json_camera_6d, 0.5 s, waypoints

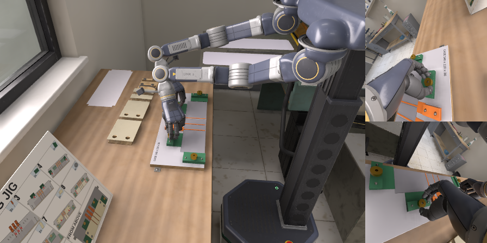R -28 -90 1299, 0 80 60, 73 41 -55, 27, tips 15 26 124, 24 68 125, 6 68 125, -10 40 66, -21 39 59. L -48 49 1123, -1 81 59, -40 -54 74, 27, tips 15 -26 124, 23 -67 125, 7 -68 125, -10 -40 66, -21 -40 59. Base. Camera 1578, 1 -80 -60
{"right": {"position": [-0.028, -0.090, 1.299], "rotation": [0.685, -0.435, 0.585, 0.729, 0.413, -0.546], "gripper": 0.027, "thumb": [0.015, 0.026, 0.124], "index": [0.024, 0.068, 0.125], "middle": [0.006, 0.068, 0.125], "ring": [-0.010, 0.040, 0.066], "little": [-0.021, 0.039, 0.059]}, "left": {"position": [-0.048, 0.049, 1.123], "rotation": [-0.916, 0.232, -0.328, -0.401, -0.544, 0.737], "gripper": 0.027, "thumb": [0.015, -0.026, 0.124], "index": [0.023, -0.067, 0.125], "middle": [0.007, -0.068, 0.125], "ring": [-0.010, -0.040, 0.066], "little": [-0.021, -0.040, 0.059]}, "base": [0.000, 0.000, 0.000]}

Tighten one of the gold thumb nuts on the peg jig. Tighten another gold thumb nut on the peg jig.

{"right": {"position": [-0.029, -0.085, 1.304], "rotation": [0.585, -0.489, 0.647, 0.811, 0.357, -0.463], "gripper": 0.026, "thumb": [0.015, 0.026, 0.124], "index": [0.024, 0.068, 0.125], "middle": [0.006, 0.067, 0.125], "ring": [-0.010, 0.040, 0.066], "little": [-0.021, 0.039, 0.059]}, "left": {"position": [-0.048, 0.050, 1.124], "rotation": [-0.909, 0.244, -0.338, -0.417, -0.546, 0.726], "gripper": 0.026, "thumb": [0.015, -0.026, 0.124], "index": [0.023, -0.067, 0.125], "middle": [0.007, -0.067, 0.126], "ring": [-0.010, -0.040, 0.066], "little": [-0.022, -0.039, 0.058]}, "base": [0.000, 0.000, 0.000]}
